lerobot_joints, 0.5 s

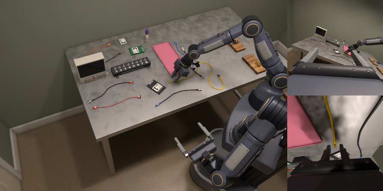R joints -21 51 -2 84 -7 30 -29, 574 29 38, 26 33 -91, -78 62 0, 29. L joints 82 2 -2 119 70 98 55, 291 424 248, 89 -45 -7, -42 -86 30, 110. Torso joints 443. Base. Camera 197 933 1165, 32 -49 -81, -82 -58 3
{"right_j1.pos": -21.0, "right_j2.pos": 51.0, "right_j3.pos": -2.0, "right_j4.pos": 84.3, "right_j5.pos": -6.9, "right_j6.pos": 30.5, "right_j7.pos": -28.7, "right_grip.pos": 27, "left_j1.pos": 81.9, "left_j2.pos": 2.2, "left_j3.pos": -1.7, "left_j4.pos": 118.7, "left_j5.pos": 69.7, "left_j6.pos": 98.3, "left_j7.pos": 54.5, "left_grip.pos": 100, "t1.pos": 442.9, "forward.pos": 0.0, "left.pos": 0.0, "turn_left.pos": 0.0}

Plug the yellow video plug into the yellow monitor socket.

{"right_j1.pos": -20.7, "right_j2.pos": 54.1, "right_j3.pos": -2.3, "right_j4.pos": 83.2, "right_j5.pos": -7.0, "right_j6.pos": 28.4, "right_j7.pos": -28.3, "right_grip.pos": 0, "left_j1.pos": 81.9, "left_j2.pos": 2.2, "left_j3.pos": -1.7, "left_j4.pos": 118.7, "left_j5.pos": 69.7, "left_j6.pos": 98.3, "left_j7.pos": 54.5, "left_grip.pos": 100, "t1.pos": 442.9, "forward.pos": 0.0, "left.pos": 0.0, "turn_left.pos": 0.0}
